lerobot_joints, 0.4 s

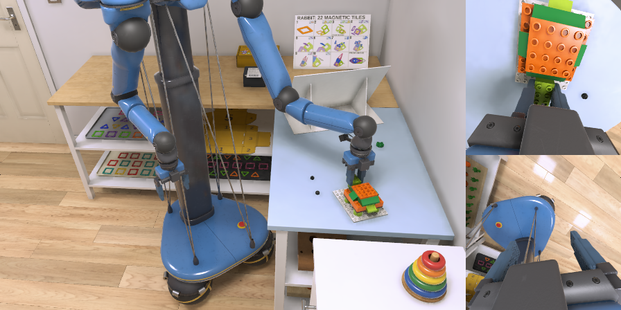R joints -2 -42 128 0 -86 2, 180 -212 774, 0 0 -100, 0 -100 0, 94. L joints 11 25 74 0 -99 -30, 577 313 828, 0 0 -100, -33 -94 0, 30. Torso joints 686. Base. Camera 1236 -593 1756, -68 42 -60, 55 83 -5
{"right_j1.pos": -2.0, "right_j2.pos": -41.9, "right_j3.pos": 128.1, "right_j4.pos": 0.0, "right_j5.pos": -86.2, "right_j6.pos": 2.0, "right_grip.pos": 100, "left_j1.pos": 11.0, "left_j2.pos": 25.1, "left_j3.pos": 74.1, "left_j4.pos": -0.1, "left_j5.pos": -99.3, "left_j6.pos": -30.1, "left_grip.pos": 32, "t1.pos": 686.0, "forward.pos": 0.0, "left.pos": 0.0, "turn_left.pos": 0.0}

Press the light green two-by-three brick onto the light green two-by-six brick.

{"right_j1.pos": -2.1, "right_j2.pos": -41.8, "right_j3.pos": 128.1, "right_j4.pos": 0.0, "right_j5.pos": -86.3, "right_j6.pos": 2.1, "right_grip.pos": 100, "left_j1.pos": 11.0, "left_j2.pos": 25.1, "left_j3.pos": 74.0, "left_j4.pos": -0.1, "left_j5.pos": -99.3, "left_j6.pos": -30.1, "left_grip.pos": 48, "t1.pos": 686.2, "forward.pos": 0.2, "left.pos": -0.1, "turn_left.pos": 0.0}
